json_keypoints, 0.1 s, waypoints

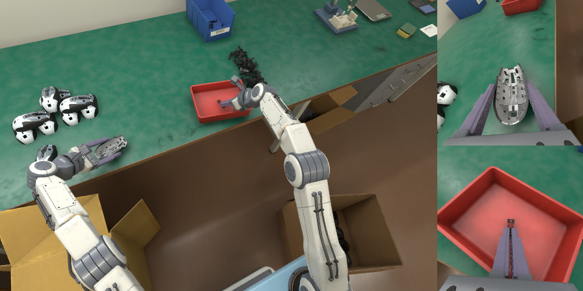R 997 -255 30, 58 21 -79, 34 -94 0, 3. L 976 208 28, 42 -69 -59, -91 -31 -29, 57. Camera 481 111 833, 38 -28 -88, -44 -89 10
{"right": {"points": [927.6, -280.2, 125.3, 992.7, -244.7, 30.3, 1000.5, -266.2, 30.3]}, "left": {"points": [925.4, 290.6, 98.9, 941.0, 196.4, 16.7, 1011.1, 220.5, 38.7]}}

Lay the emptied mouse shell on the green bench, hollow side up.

{"right": {"points": [928.1, -279.9, 125.5, 993.8, -245.8, 30.5, 1000.6, -264.6, 30.6]}, "left": {"points": [925.1, 290.2, 99.2, 945.1, 197.4, 18.4, 1006.4, 218.5, 37.6]}}
